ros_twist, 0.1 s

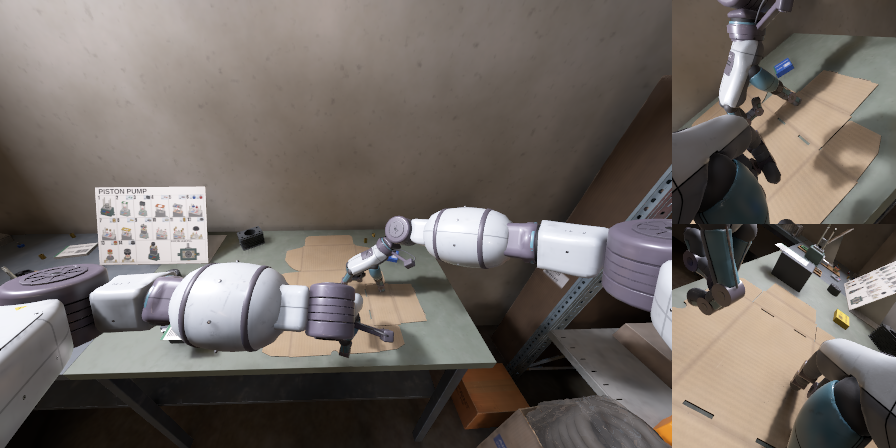R 744 -84 17, 0 0 -100, 0 100 0, 86, tips 21 -14 152, 21 131 152, 9 54 93. L 552 -32 62, -5 2 -100, -98 21 6, 27, tips 24 -26 133, 25 -91 135, 8 -54 93. Base. Head 0 33. Camera 213 1 622, 84 0 -54, 0 -100 0

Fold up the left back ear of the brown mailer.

right_twist: {linear: {x: 0.009, y: -0.024, z: -0.006}, angular: {x: -0.02, y: -0.01, z: -0.09}}
right_gripper: {position: 0.084}
right_thumb: {thumb_x: 0.000, thumb_y: 0.000, thumb_z: 0.000}
right_index: {index_x: 0.000, index_y: 0.000, index_z: 0.000}
right_middle: {middle_x: 0.000, middle_y: 0.000, middle_z: 0.000}
left_twist: {linear: {x: 0.003, y: -0.017, z: 0.001}, angular: {x: 0.00, y: -0.02, z: -0.06}}
left_gripper: {position: 0.026}
left_thumb: {thumb_x: 0.000, thumb_y: 0.000, thumb_z: 0.000}
left_index: {index_x: 0.000, index_y: 0.000, index_z: 0.000}
left_middle: {middle_x: 0.000, middle_y: 0.000, middle_z: 0.000}
cmd_vel: {linear: {x: 0.000, y: 0.000}, angular: {z: 0.00}}
head: {pan: 0.00, tilt: 0.00}
